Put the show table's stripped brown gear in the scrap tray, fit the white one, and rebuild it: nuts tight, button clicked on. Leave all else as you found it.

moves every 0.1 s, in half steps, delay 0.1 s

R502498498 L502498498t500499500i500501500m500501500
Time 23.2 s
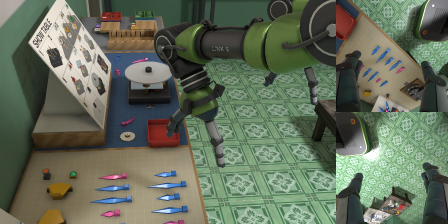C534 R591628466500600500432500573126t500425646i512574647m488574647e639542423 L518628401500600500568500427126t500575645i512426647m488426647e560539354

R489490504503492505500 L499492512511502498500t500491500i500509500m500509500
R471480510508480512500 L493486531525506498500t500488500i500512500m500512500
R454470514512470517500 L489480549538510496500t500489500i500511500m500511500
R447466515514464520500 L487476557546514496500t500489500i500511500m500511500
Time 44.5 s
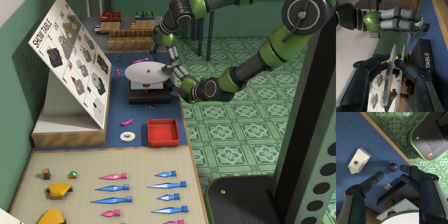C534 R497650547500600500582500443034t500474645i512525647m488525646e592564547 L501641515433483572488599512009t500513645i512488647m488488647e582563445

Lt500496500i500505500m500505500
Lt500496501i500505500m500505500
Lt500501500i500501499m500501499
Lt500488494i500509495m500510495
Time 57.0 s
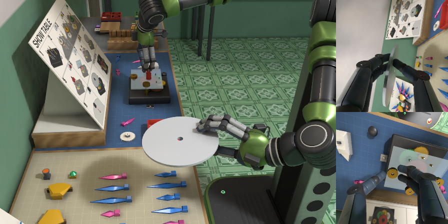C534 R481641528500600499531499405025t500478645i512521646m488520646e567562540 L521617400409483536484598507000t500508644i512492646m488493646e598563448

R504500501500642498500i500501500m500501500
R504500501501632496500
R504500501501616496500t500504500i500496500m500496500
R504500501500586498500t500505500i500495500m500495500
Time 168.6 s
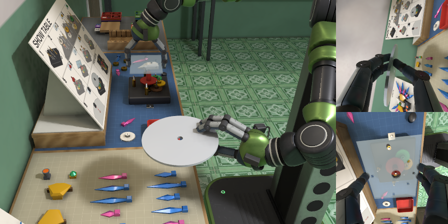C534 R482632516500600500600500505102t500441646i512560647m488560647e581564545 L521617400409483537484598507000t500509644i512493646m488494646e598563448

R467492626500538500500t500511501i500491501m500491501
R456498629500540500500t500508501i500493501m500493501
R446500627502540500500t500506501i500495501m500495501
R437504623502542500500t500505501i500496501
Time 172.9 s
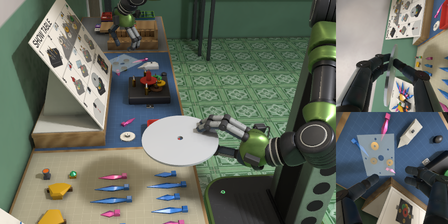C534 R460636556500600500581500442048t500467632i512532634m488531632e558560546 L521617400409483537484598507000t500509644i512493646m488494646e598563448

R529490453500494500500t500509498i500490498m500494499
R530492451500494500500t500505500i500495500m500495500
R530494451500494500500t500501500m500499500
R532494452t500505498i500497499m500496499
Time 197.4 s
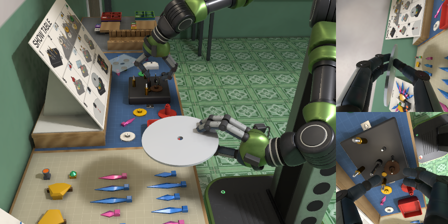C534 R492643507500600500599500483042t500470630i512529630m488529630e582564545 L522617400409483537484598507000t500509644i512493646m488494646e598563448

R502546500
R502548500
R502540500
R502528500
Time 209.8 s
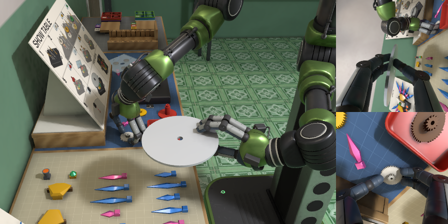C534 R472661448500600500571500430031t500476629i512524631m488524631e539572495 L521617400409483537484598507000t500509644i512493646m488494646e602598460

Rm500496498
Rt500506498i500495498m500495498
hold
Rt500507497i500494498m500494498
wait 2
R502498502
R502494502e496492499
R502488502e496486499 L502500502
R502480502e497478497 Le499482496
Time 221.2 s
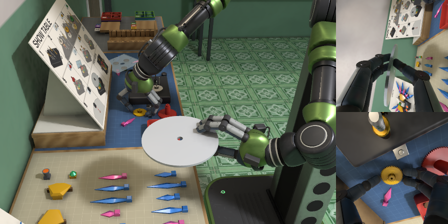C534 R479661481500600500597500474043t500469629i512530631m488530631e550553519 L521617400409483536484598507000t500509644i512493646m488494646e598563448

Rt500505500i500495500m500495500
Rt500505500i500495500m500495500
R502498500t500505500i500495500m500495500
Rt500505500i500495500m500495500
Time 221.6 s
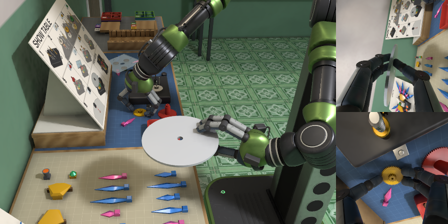C534 R479661481500600500597500474034t500474629i512525631m488525631e550553519 L521617400409483536484598507000t500509644i512493646m488494646e598563448

Rt500499500i500498500m500501500
Rt500502499i500498499m500498499
Rt500503498i500497498m500497498
Rt500506498i500496498m500495498
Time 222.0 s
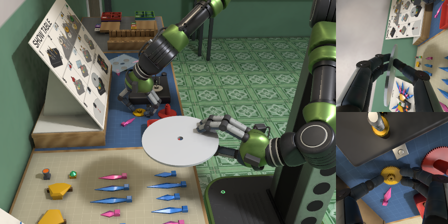C534 R479661481500600500597500474030t500476629i512523631m488524631e550554519 L522617400409483536484598507000t500509644i512493646m488494646e598563448

hold
Rt500506498i500495498m500495498
Rt500507497m500494498
Rt500508497i500494498
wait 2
R502480502
R502456502500504502500i500493497m500493497
R501420504500510502500
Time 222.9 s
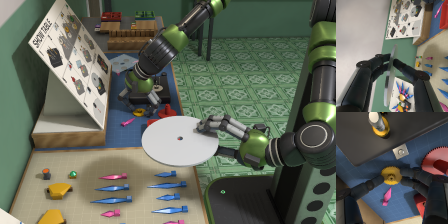C534 R479661481500600500597500474030t500476629i512523631m488524631e551554520 L521617400409483536484598507000t500509644i512493646m488494646e598563448

R506394510500514502500
R513380524500516502500
R523384542500518502500
R536416574502518502500
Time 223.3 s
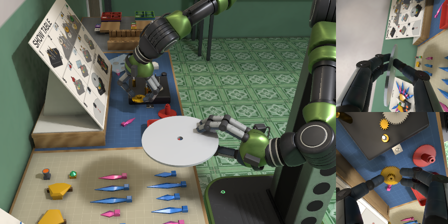C534 R479646482499600500595501468030t500476629i512523631m488523630e560559527 L521617400409483537484598507000t500509644i512493646m488494646e598563448

R548454603502518500500
R556484624502518500500
R557498628502520500500
R552514612502518502500
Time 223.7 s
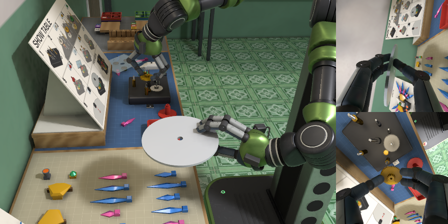C534 R486635496498600500591502458030t500476629i512523631m488523630e572563538 L521617400409483537484598507000t500509644i512493646m488494646e598563448

R543528590502516502500
R528540558
R514542530502506500500
R506530510
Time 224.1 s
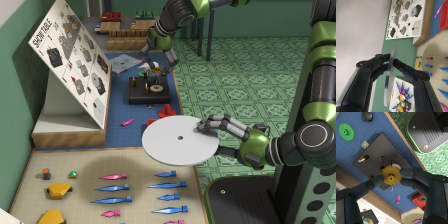C534 R493639513497600501587503450030t500476629i512523631m488523630e583564546 L522617400409483537484598507000t500509644i512493646m488494646e598563448

R503516503
Rt500509496m500493498
hold
hold
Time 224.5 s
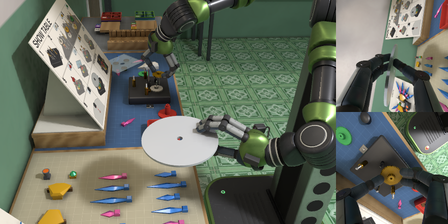C534 R494643514497600502586503449030t500476629i512523631m488523630e583564546 L521617400409483536484598507000t500509644i512493646m488494646e598563448

R504504501
R502510502
R502516502498500500500
R502516502
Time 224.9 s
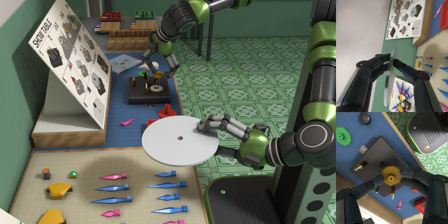C534 R494644514497600502586503449030t500476629i512523631m488523631e583564546 L521617400409483536484598507000t500509644i512493646m488494646e598563448

hold
hold
hold
hold
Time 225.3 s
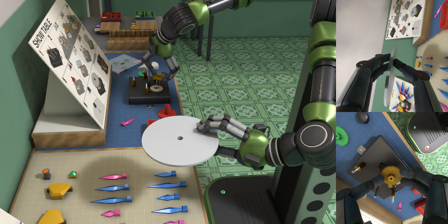C534 R494646514497600501586503449030t500476629i512523631m488524631e582564545 L522617400409483537484598507000t500509644i512493646m488494646e598563448

R502500500
hold
R502508500
R502524500
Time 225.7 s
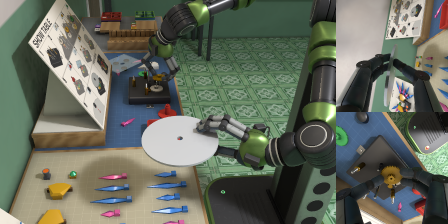C534 R494646514497600501586503449030t500476629i512523631m488524631e582564545 L521617400409483536484598507000t500509644i512493646m488494646e598563448

R502534500
R502532500500500498500
R502522500t500505498i500497499m500496499
Rt500499500i500499500m500499500
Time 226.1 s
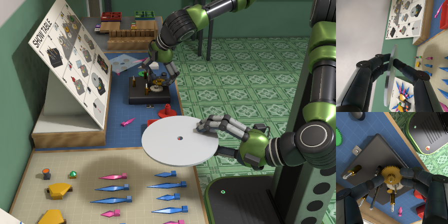C534 R494651514498600501586502449030t500476629i512523631m488524631e581564544 L521617400409483536484598507000t500509644i512493646m488494646e598563448

Rt500498500i500502500m500502500
Rt500497500i500503500m500503500
Rt500496500i500505500m500505500
Rt500496500i500504500m500504500
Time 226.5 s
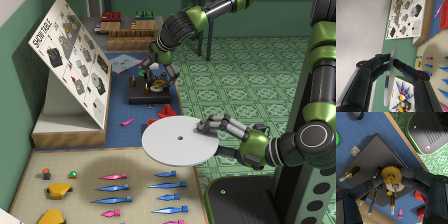C534 R494652514498600501586502449034t500474629i512525631m488525631e580564544 L521617400409483536484598507000t500509644i512493646m488494646e598563448

Ri500503500m500503500
hold
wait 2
R502482502t500499501
R502462502t500498501i500501500m500501500
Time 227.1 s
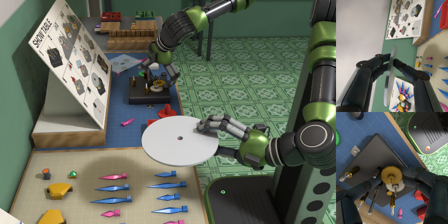C534 R494652514498600501586502449041t500471629i512529631m488529631e580564544 L521617400409483536484598507000t500509644i512493646m488494646e598563448

R502436502
R501422506500498500500t500499500i500501500
R486424534500494500500
R472436568498488500500
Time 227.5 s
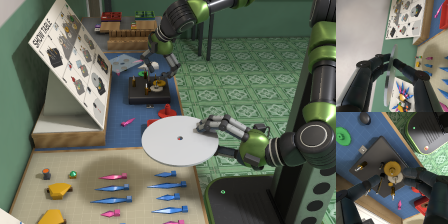C534 R494642515498600501586502450043t500469630i512529631m488530631e583564546 L521617400409483537484598507000t500509644i512493646m488494646e598563448

R459460597498486500500
R449480614500484500500
R446494621500484500500
R446504621500484500500
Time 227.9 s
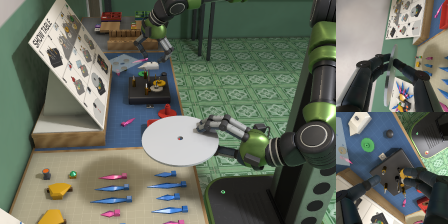C534 R487635530499600500590501457043t500469630i512530631m488530631e585564547 L521617400409483537484598507000t500509644i512493646m488494646e598563448

R453532606500484500500
R464564586502482500500
R479588557502482500500
R489594532500484500500
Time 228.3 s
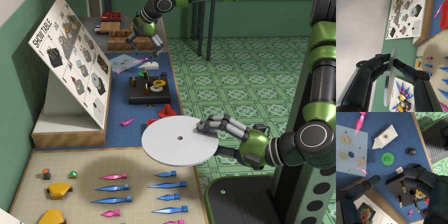C534 R479642547500600499594500466043t500469630i512530631m488530631e580564546 L521617400409483537484598507000t500509644i512493646m488494646e598563448

R497580514500486500500
R501562504500488500500
R502536500
hold
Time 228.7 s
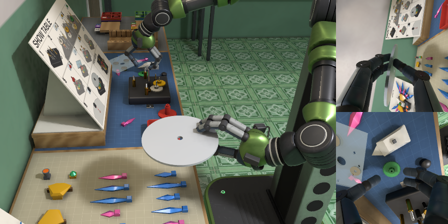C534 R478654550500600500596499473044t500469630i512530631m488530631e574563546 L521617400409483536484598507000t500509644i512493646m488494646e598563448

R502504500
hold
hold
R502514500
R500528500
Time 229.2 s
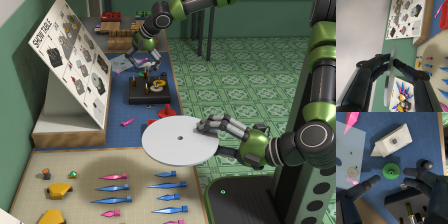C534 R478656550500600500597500474044t500469630i512530631m488530631e573563546 L521617400409483536484598507000t500509644i512493646m488494646e598563448

R500532500
R500524500
hold
hold
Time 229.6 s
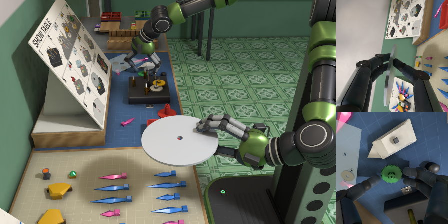C534 R478661550500600500597500474044t500469630i512530631m488530631e571563546 L521617400409483536484598507000t500509644i512493646m488494646e598563448

R502500500
Rt500504500i500496500m500495500
Rt500505500i500495500
Rt500505500i500495500m500495500
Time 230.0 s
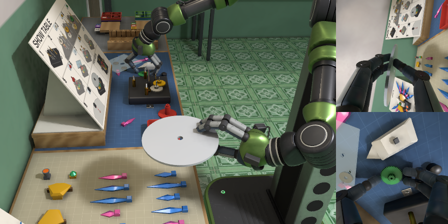C534 R478661550500600500597500474040t500471630i512528631m488528631e570563546 L522617400409483536484598507000t500509644i512493646m488494646e598563448

Rt500505500i500495500m500495500
Rt500505500i500495500m500495500
Rt500501500i500499500m500499500
Rt500503498i500497498m500498498
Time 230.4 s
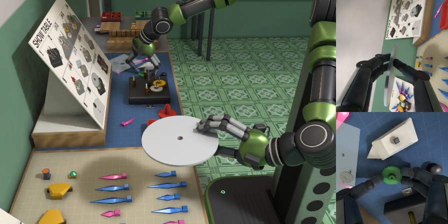C534 R478661550500600500597500474031t500475630i512524631m488524631e570563546 L521617400409483537484598507000t500509644i512493646m488494646e598563448

Rt500504498i500497498m500497498
Rt500505498i500495498m500495498
Rt500506498
hold
Rt500507497i500494498m500494498
hold
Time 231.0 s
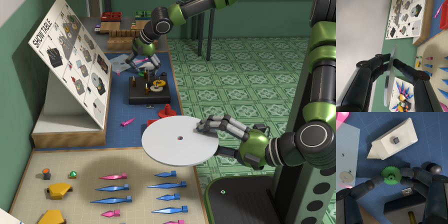C534 R478661550500600500597500474030t500476629i512523631m488523631e570563546 L521617400409483537484598507000t500509644i512493646m488494646e598563448

hold
R502482500500498500500t500509496i500493497m500493497
R502460500500494500500
R502428498502488502500
R505404495502482502500
R510388482500478502500
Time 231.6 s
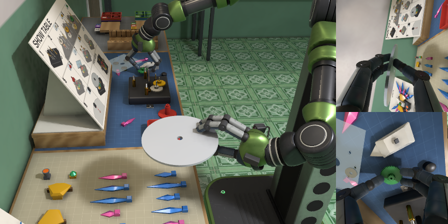C534 R478656550500600500597500477030t500476629i512523631m488523631e574563546 L521617400409483537484598507000t500509644i512493646m488494646e598563448

R518386465500476502500
R531412437500476502500
R541444409500476502500
R550474390500476502500
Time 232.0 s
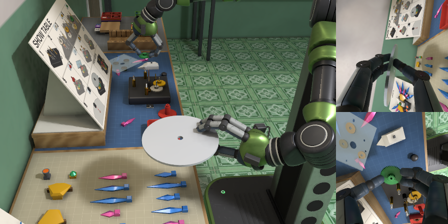C534 R480638544498600500599502490030t500476629i512523631m488523631e583564546 L522617400409483536484598507000t500509644i512493646m488494646e598563448

R553492385500476502500
R547514400500478502500
R536530424498480502500
R525542454
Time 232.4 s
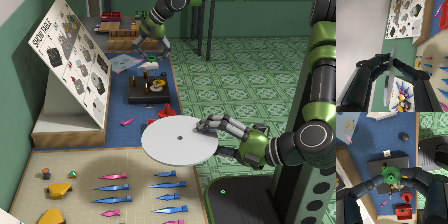C534 R488636526497600501600503504030t500476629i512523631m488523631e590564548 L521617400409483537484598507000t500509644i512493646m488494646e598563448

R511540478
R506528493
R502514498
hold
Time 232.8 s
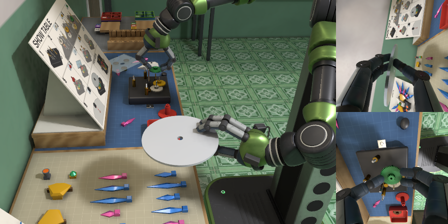C534 R491642520497600500600503509030t500476629i512523631m488523631e589564548 L521617400409483537484598507000t500509644i512493646m488494646e598563448

hold
hold
R502506502
R502512502500500498500
R502516502
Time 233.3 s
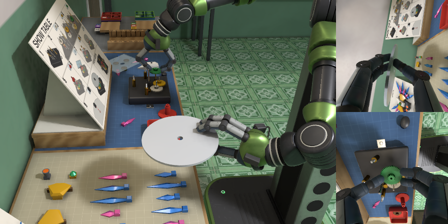C534 R491643520497600499600503509030t500476629i512523631m488523631e589564548 L521617400409483536484598507000t500509644i512493646m488494646e598563448

R502516500
hold
hold
hold
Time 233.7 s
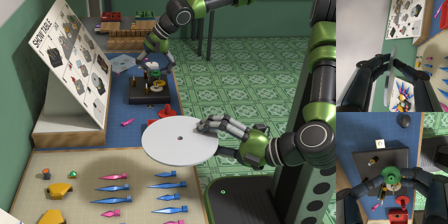C534 R491646520498600500600502509030t500476629i512523631m488523631e588564548 L521617400409483536484598507000t500509644i512493646m488494646e598563448

hold
R502510502
R502522502
R502526502
R502522500t500507497i500494498m500494498
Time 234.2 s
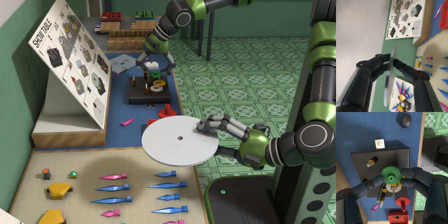C534 R491647520498600500600503509030t500476629i512523631m488523631e587564547 L521617400409483536484598507000t500509644i512493646m488494646e598563448

R502514500t500502499i500498499m500498499
Rt500499500i500501500m500501500
Rt500498500i500502500m500502500
Rt500496500i500504500m500504500
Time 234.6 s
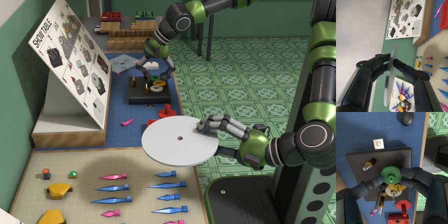C534 R491650520498600500600502509030t500476629i512524631m488523631e586564547 L521617400409483536484598507000t500509644i512493646m488494646e598563448

Rt500495500i500505500m500505500
hold
hold
hold
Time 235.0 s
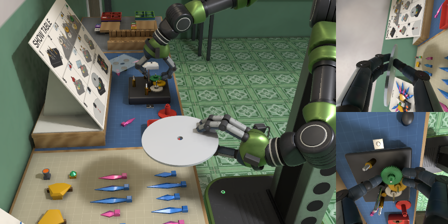C534 R491651520498600500600502509039t500471629i512528631m488528631e586564547 L521617400409483537484598507000t500509644i512493646m488494646e598563448

Rt500499501
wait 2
R502482500
R502464500t500504500i500496500m500496500
R502438500500502500500t500505500i500495500m500495500
R504422493500506498500t500505500i500495500m500495500
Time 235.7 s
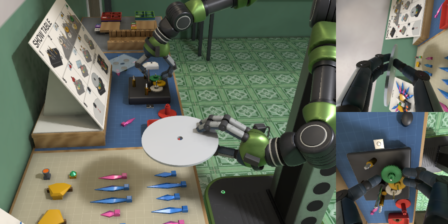C534 R491648520498600500600502509040t500471630i512528631m488528631e587564547 L521617400409483536484598507000t500509644i512493646m488494646e598563448

R510426463500514498500t500505500i500495500m500495500
R520442429500522498500t500502499i500498500m500498500
R529466400500528500500t500502500i500497500m500498500
R533482384500530500500t500503499i500498499m500498499
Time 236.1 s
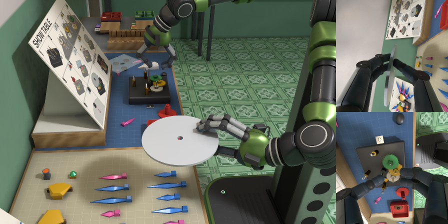C534 R492637515498600500600502502029t500477629i512523631m488522631e589564548 L521617400409483537484598507000t500509644i512493646m488494646e598563448

R534492379500530500500t500500501i500499500m500499500
R532498376498530498500t500501500
R531516382498532498500
R528534394498532498500
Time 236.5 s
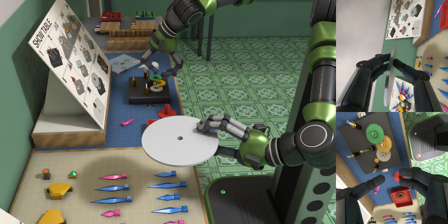C534 R497635496498600501599502485026t500478630i512521630m488521630e582564545 L521617400409483536484598507000t500509644i512493646m488494646e598563448

R522556423498532498500
R515568452498530500500
R509566477500526500500
R506554491500522500500
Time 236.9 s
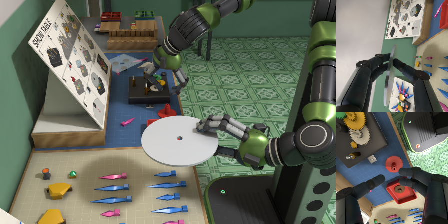C534 R501643481500600500595500467026t500478629i512521630m488521630e574563536 L521617400409483536484598507000t500509644i512493646m488494646e598563448

R502532498
hold
R502504502
hold
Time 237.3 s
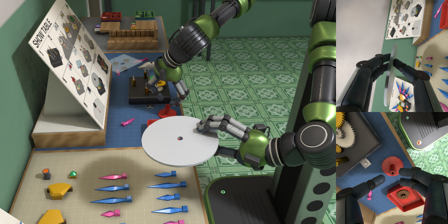C534 R501650480500600501591500459026t500478629i512521630m488521630e571562532 L521617400409483536484598507000t500509644i512493646m488494646e598563448

hold
R502514502
R502528502498500500500
R502538502
R502540502
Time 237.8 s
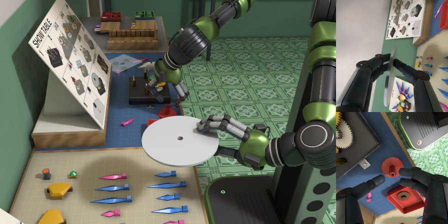C534 R501652480500600500591500458026t500478629i512521630m488521630e570562531 L522617400409483536484598507000t500509644i512493646m488494646e598563448

R503534503
R504524501
R502512500
hold
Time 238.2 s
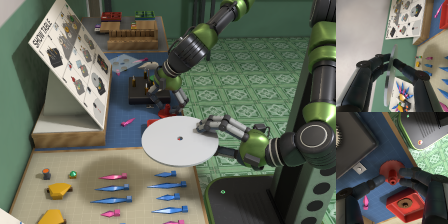C534 R501658480500600500591500458026t500478629i512521630m488521630e568561529 L521617400409483536484598507000t500509644i512493646m488494646e598563448

hold
Rt500504500i500496500m500496500
Rt500505500i500495500m500495500
Rt500505500i500495500m500495500
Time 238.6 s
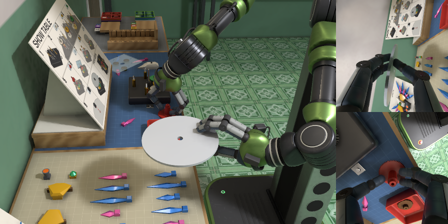C534 R501659480500600500591500458026t500478629i512521630m488521630e568561529 L521617400409483536484598507000t500509644i512493646m488494646e598563448

Rt500505500i500495500m500495500
Rt500505500i500495500m500495500
Rt500505500i500495500m500495500
Rt500502500i500495500m500495500
